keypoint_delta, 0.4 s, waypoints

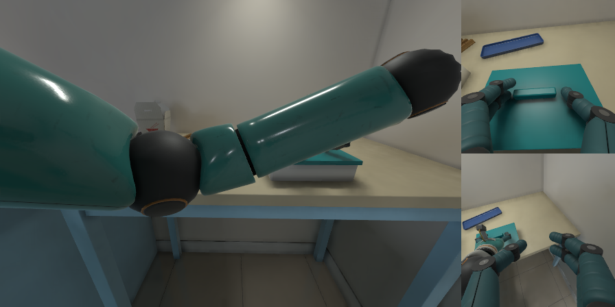R 341 -77 174, 29 56 77, 93 1 -36, 36, tips 0 -27 145, 12 26 147, -12 26 146. L 202 121 394, -1 56 83, 99 12 -7, 76, tips 0 45 145, 12 -43 146, -12 -52 146. Base. Head 32 20. Camera 195, 0 35 94, 100 0 0

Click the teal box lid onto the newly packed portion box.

R500500500497500502505500499t500499500i500500500m500500500 L497478499504503500495500501t500506500i500498500m500506500 B500500500
